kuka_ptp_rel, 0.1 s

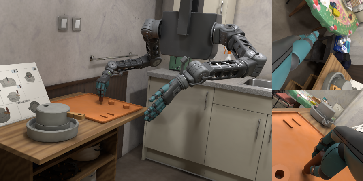R joints -51 9 39 124 77 -46 -57, 262 -439 68, 27 5 -96, 94 20 27, 19, tips 15 28 124, 24 60 125, 5 63 125, -10 42 58. L joints 63 37 -69 71 94 -35 90, 723 107 258, 18 -97 -19, -69 -26 68, 29, tips 55 -104 74, 27 -144 97, 5 -153 102, -18 -145 97. Torso joints 510. Base. Camera 1668 593 518, -85 -47 -23, -50 86 7

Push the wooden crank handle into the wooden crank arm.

R: PTP_REL {A1 -0.69, A2 0.28, A3 1.07, A4 1.75, A5 -0.14, A6 -0.71, A7 1.76}
R: GRIP(3.9)
R: SET_ring({ring_x 0.0, ring_y 0.8, ring_z -1.6})
L: GRIP(28.8)
